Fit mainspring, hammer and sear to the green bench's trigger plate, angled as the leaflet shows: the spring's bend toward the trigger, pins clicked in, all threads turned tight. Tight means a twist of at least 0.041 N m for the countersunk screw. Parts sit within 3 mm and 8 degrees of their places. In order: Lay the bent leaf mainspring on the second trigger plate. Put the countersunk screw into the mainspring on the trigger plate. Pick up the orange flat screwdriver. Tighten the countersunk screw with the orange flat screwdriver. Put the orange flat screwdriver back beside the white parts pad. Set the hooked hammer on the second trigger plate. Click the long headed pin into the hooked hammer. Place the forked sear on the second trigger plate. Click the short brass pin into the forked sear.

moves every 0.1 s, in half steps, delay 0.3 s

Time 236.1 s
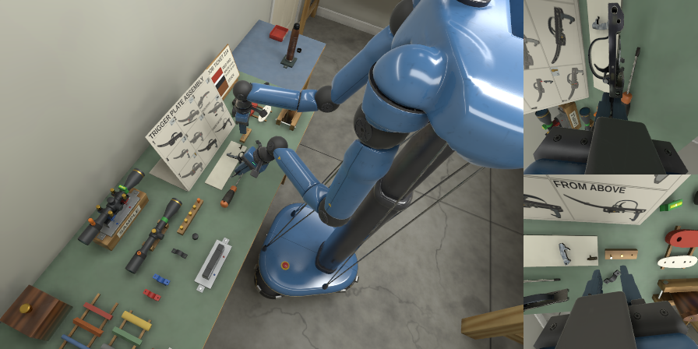C557 R508767479507600504524495597034e582698465 L508770426450587504576546453007e578705354

R498500499 L556556525496506459500
L521554509
L503542500
L500526497
L500512497
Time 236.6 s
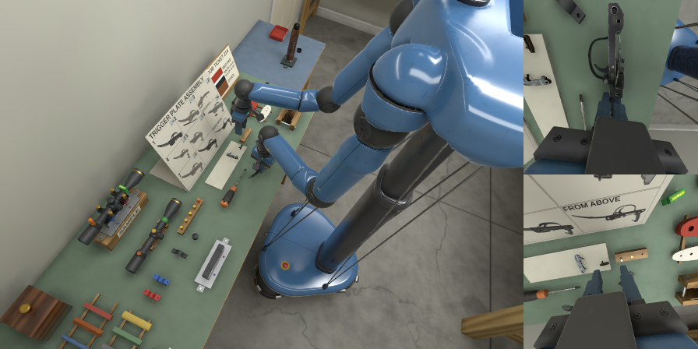C557 R505766477500600500538500592034e584699465 L530783437499600500583501445007e570704369

hold
hold
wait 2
L500500500501500498500
R500498497 L498500499
hold
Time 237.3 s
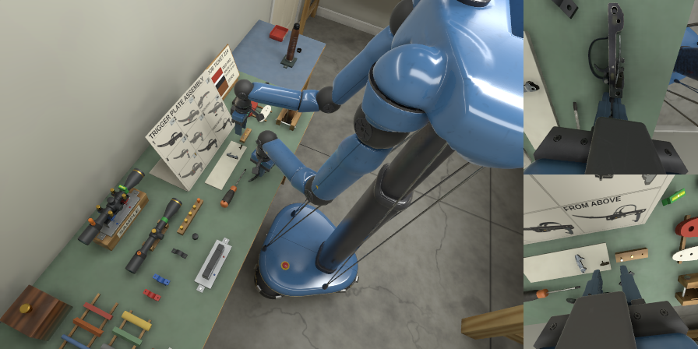C557 R505766477500600500538500592034e584699465 L530789437499600500584501445007e568704371

hold
L501498498500500500512
hold
hold
R501500498
hold
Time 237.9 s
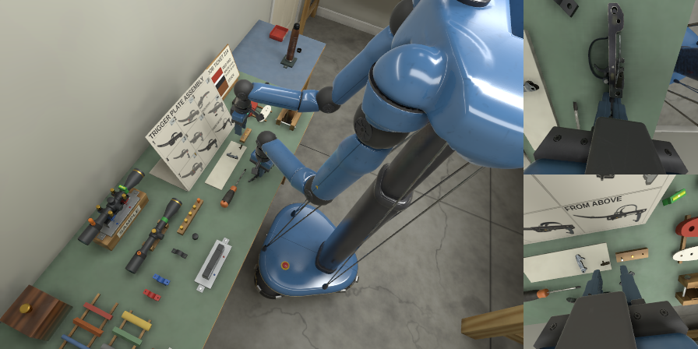C557 R505766476501600500538500592034e584699465 L530789436500600500584500445007e568704371

L500500500
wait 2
R496506492 L500486500
R490512480 L500468500500498500500
R478524463 L500450497500496500500
R470536447 L493438490500492500493
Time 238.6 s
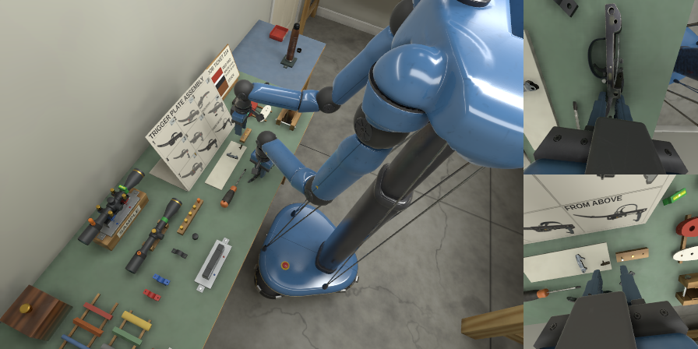C557 R505766476501600500538500592034e584699465 L530789436500600501584500445019e568704371

R468540440500500503500 L470440467504468501500
R468538443 L447448442509444502500
R476528456 L436452429510432503500
R485516473 L431454425510428503500
R496506489 L431454425509428504500
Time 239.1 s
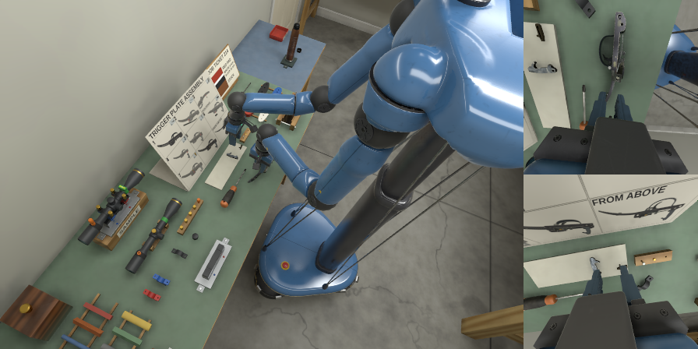C557 R499774465500600500538500592034e577696462 L527775433499600502590502456019e571705366

L433454423509426504500
L431454425511426506500
L430454424511426506500
R500500500 L430454421510426503500
L430454421510428503500
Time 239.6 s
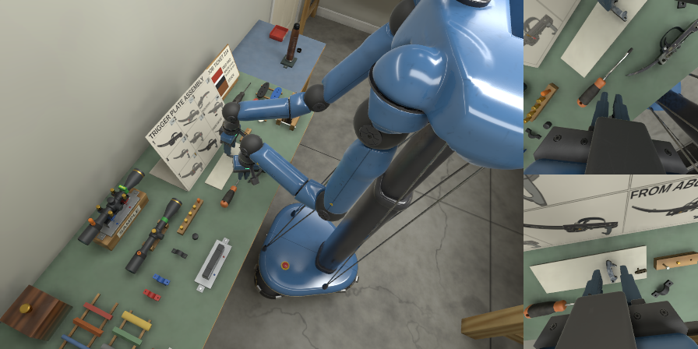C557 R495778458499600500538500592034e571693459 L508762413492599511597505522012e577705359

L431456425509430504500
L438460433509436504500
L455470450508452503500
L471480468503470502500
L487490485500486500500
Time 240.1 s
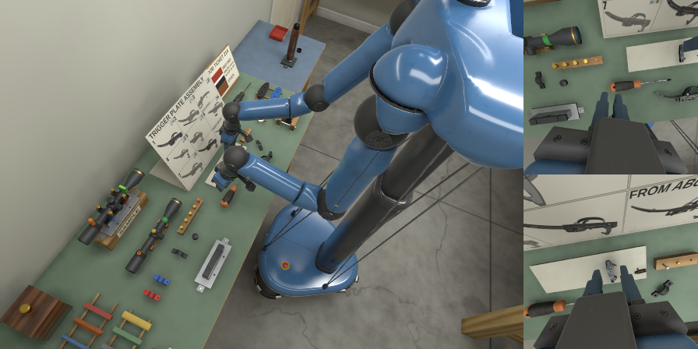C557 R495779459499600500538500592034e571693459 L489749392481597512561502579012e575705360

hold
hold
hold
hold
R500512500500502500500
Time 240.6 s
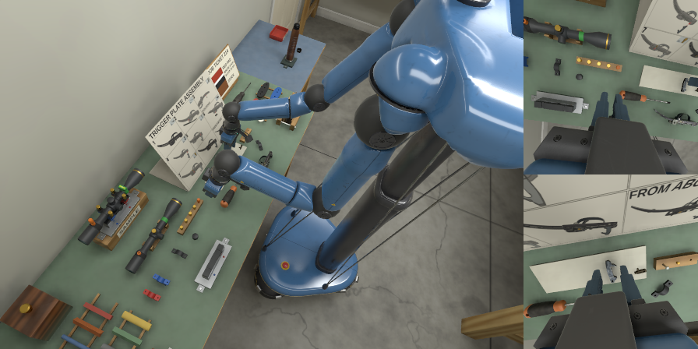C557 R495778459499600500538500592034e571693459 L482744384477597510539499592012e572705361

R499526502
R497532500500502500500
R497532500
R500524500
R500516500
R500508500
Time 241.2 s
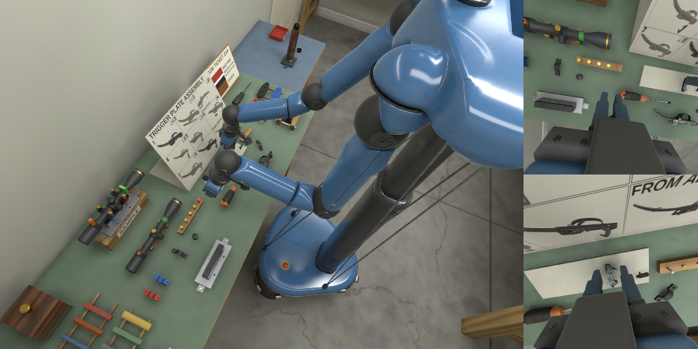C557 R495783459500600500540500592034e568691459 L482744384477597510539499592012e572705361

hold
hold
R500500500500500500493
hold
hold
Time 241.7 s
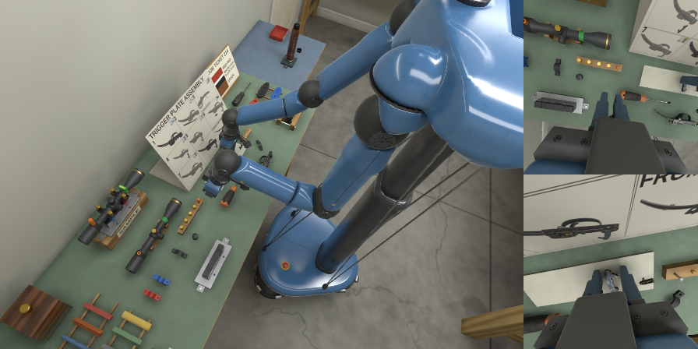C557 R495787459500600500540500592034e565689459 L482744384477597510539499592012e572705361

hold
hold
R502498501500500500493
hold
R500500500500500500493
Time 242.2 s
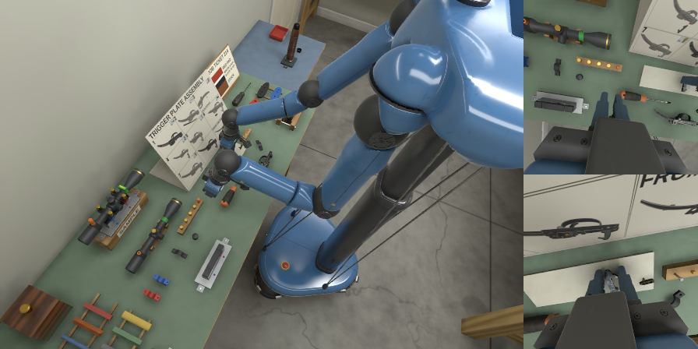C557 R495788459500600500540500592027e565689459 L482744384477597510539499592012e572705361

hold
R500500500500500500493
hold
hold
R500482500
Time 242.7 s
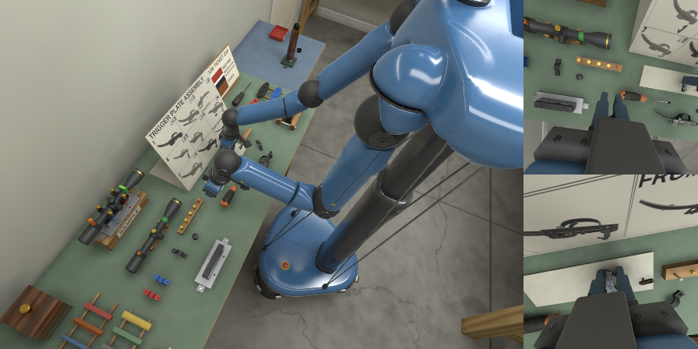C557 R495788459500600500540500592022e565689459 L482744384477597510539499592012e572705361

R504464498500496500500
R522454497502468501500
R544454498503438502500
R561470496503414502500
R569490495504398501500
R574500496506392502500
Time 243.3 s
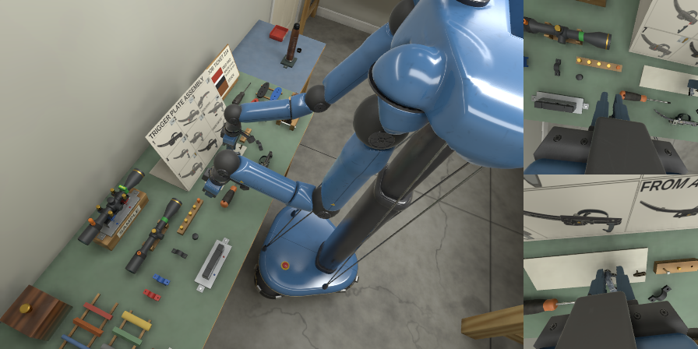C557 R498780459499600501524500597022e572694459 L482745384477597510539499592012e572705361

R574500496506392502500
R574500496507392500500
R571502496507392500500
R571502496507392500500
R572500495510392500500
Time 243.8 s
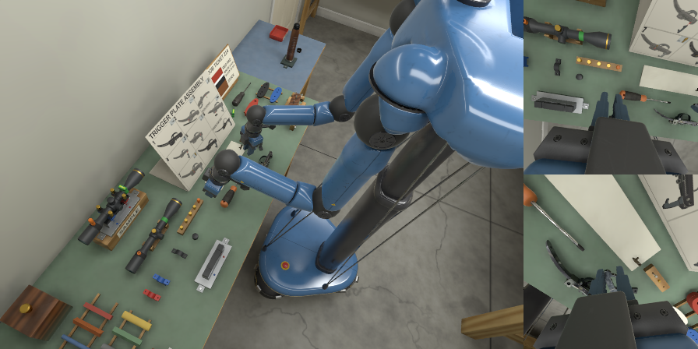C557 R517777457495600502433495574022e597703459 L482744384477597510539499592012e572705361

R572500495512394501500
R572500495510394500500
R572500495511392499500
R569504495513392500500
R568514497513398500500
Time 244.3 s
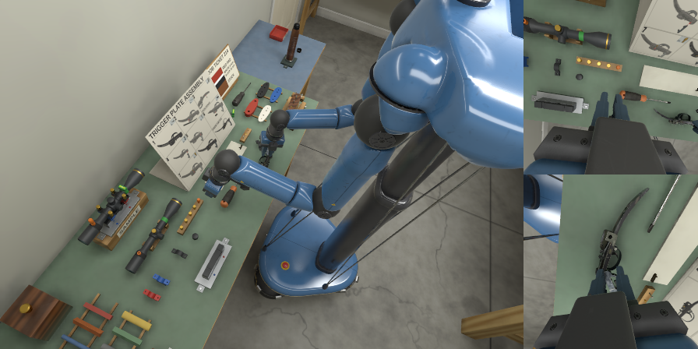C557 R538777456491599504403492479022e619705460 L482744384477597510539499592012e572705361

R561526496510410500500
R535534497506446499500
R510536500503482500500
R500522500
hold
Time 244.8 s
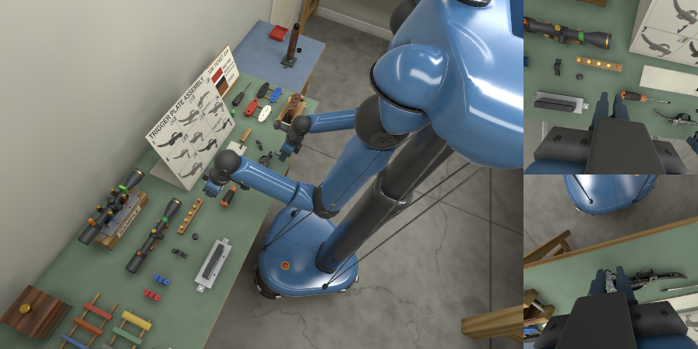C557 R556781454487599505458499409022e639702463 L482744384477597510539499592012e572705361

R500500500
hold
hold
hold
hold
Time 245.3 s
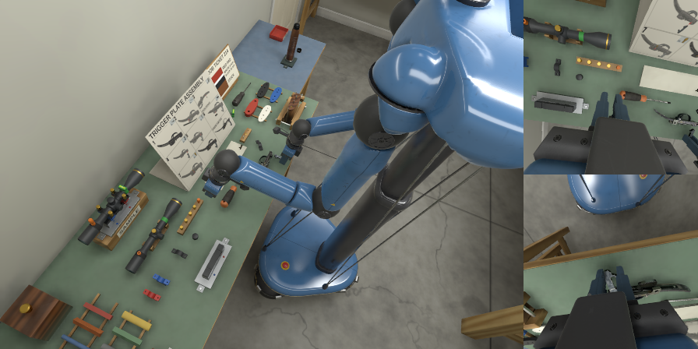C557 R556785454487599505461499408022e639702463 L482745384477597510539499592012e572705361

hold
R496508502
R493516502500502500500
R489514504
R488510506500502500500
R485506506
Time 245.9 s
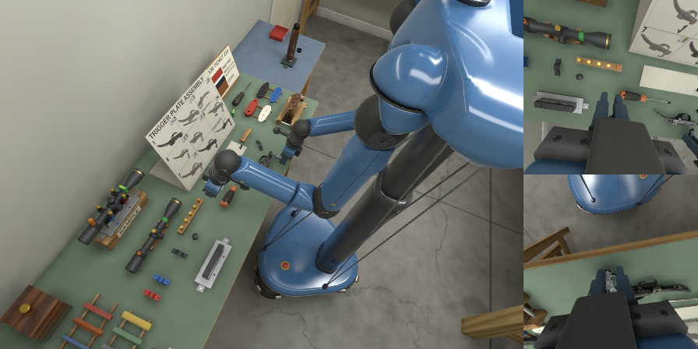C557 R555786455487599505461499408022e638702463 L482744384477597510539499592012e572705361

R485502506
R488500506
R490500503
R494498501
hold
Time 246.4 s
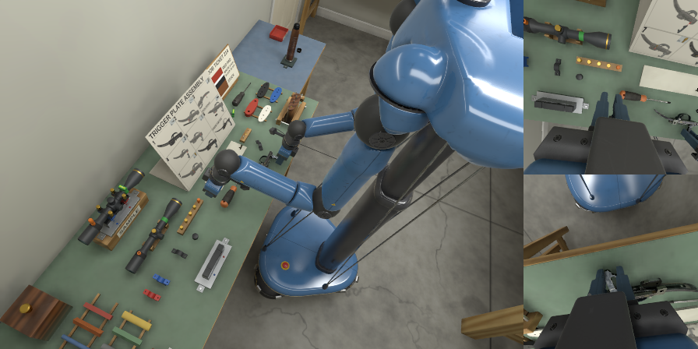C557 R552789456487599505460499408022e634703462 L482744384477597510539499592012e572705361

R500500500
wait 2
R503500500
R506500499
R504498498
hold
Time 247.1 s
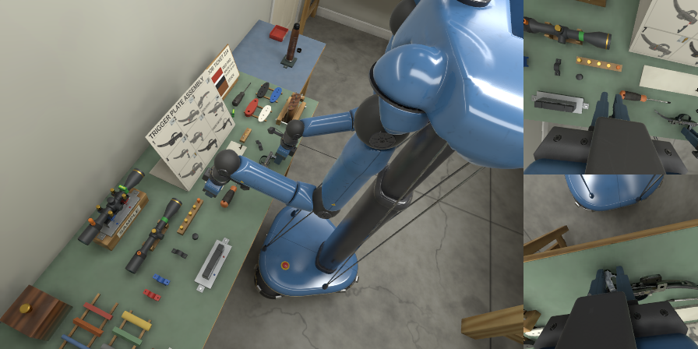C557 R551789457487599505460499409022e633703462 L482744384477597510539499592012e572705361

hold
R500500500
hold
hold
R500500500500500500510
R500500500500500500508
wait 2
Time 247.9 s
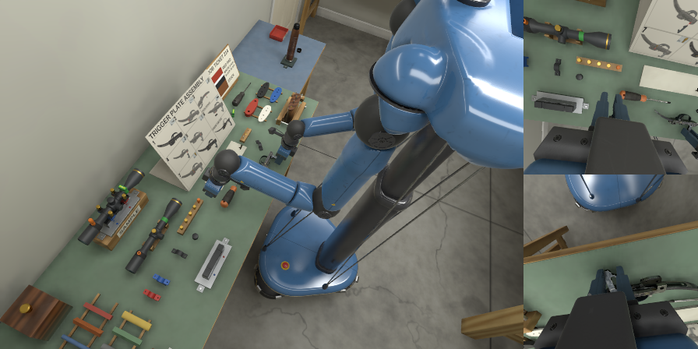C557 R551789456487599505460499409022e633703462 L482744384477597510539499592012e572705361

hold
hold
hold
hold
R500484500
